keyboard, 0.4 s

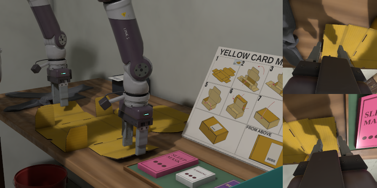R -24 443 1111, -6 100 6, 57 8 -82, 54. L -296 432 1515, 4 100 -6, 55 -7 -83, 57. Base. Camera 475, 0 26 97, 100 1 0

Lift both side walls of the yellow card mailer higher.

R> a6 f11 w10 z3 L> d6 f11 s10
